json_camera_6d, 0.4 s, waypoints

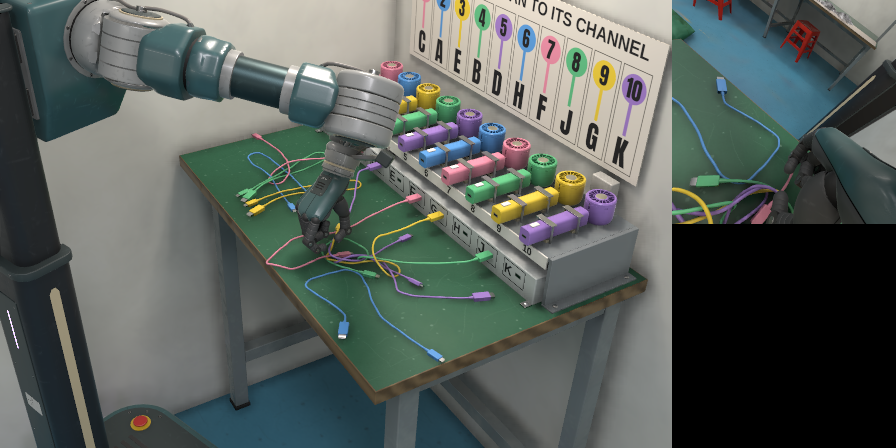R -10 43 1491, 15 86 50, -75 42 -51, 11, tips 17 28 106, 17 65 108, 6 43 74, -10 40 66, -21 39 59. Base. Camera 892, 0 -83 -55
{"arm": {"position": [-0.010, 0.043, 1.491], "rotation": [0.649, 0.295, -0.701, -0.747, 0.424, -0.512], "gripper": 0.011, "thumb": [0.017, 0.028, 0.106], "index": [0.017, 0.065, 0.108], "middle": [0.006, 0.043, 0.074], "ring": [-0.010, 0.040, 0.066], "little": [-0.021, 0.039, 0.059]}, "base": [0.000, 0.000, 0.000]}

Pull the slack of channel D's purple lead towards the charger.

{"arm": {"position": [-0.005, 0.067, 1.510], "rotation": [0.672, 0.286, -0.683, -0.724, 0.448, -0.525], "gripper": 0.011, "thumb": [0.017, 0.028, 0.106], "index": [0.017, 0.065, 0.108], "middle": [0.006, 0.043, 0.075], "ring": [-0.010, 0.041, 0.066], "little": [-0.021, 0.039, 0.059]}, "base": [0.000, 0.000, 0.000]}
